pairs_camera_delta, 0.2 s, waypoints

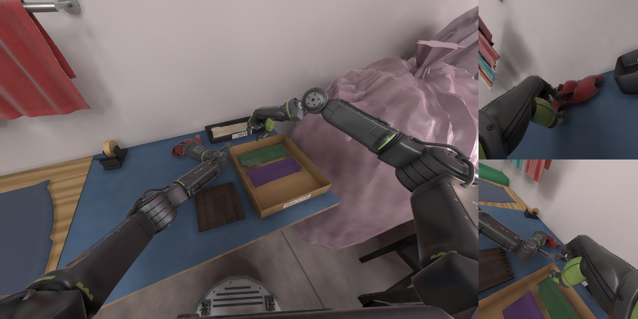R 54 -90 583, -37 66 65, -80 -59 14, 12, tips 15 27 124, 15 66 126, 6 44 74, -10 40 66, -21 39 59. L -234 -35 789, -48 21 85, 67 71 21, 12, tips 15 -28 124, 15 -66 125, 6 -44 74, -10 -40 66, -21 -39 60. Base. Head -3 46. Camera 1354, 0 -69 -72

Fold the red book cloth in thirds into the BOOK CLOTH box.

R: position x=+0 y=+0 z=+0 rotation rx=+0.0 ry=+0.0 rz=+0.0 grip=+1 thumb thumb_x=+0 thumb_y=-1 thumb_z=+0 index index_x=+0 index_y=+0 index_z=+0 middle middle_x=+0 middle_y=+0 middle_z=+0 ring ring_x=+0 ring_y=+0 ring_z=+0 little little_x=+0 little_y=+0 little_z=+0 | L: position x=-6 y=+0 z=+0 thumb thumb_x=+1 thumb_y=+1 thumb_z=+0 index index_x=+0 index_y=+0 index_z=+0 middle middle_x=+0 middle_y=+0 middle_z=+0 ring ring_x=+0 ring_y=+0 ring_z=+0 little little_x=+0 little_y=+0 little_z=+0 | base forward=+0 left=+0 turn_left=+0.0 | head pan=-0.1 tilt=+0.0
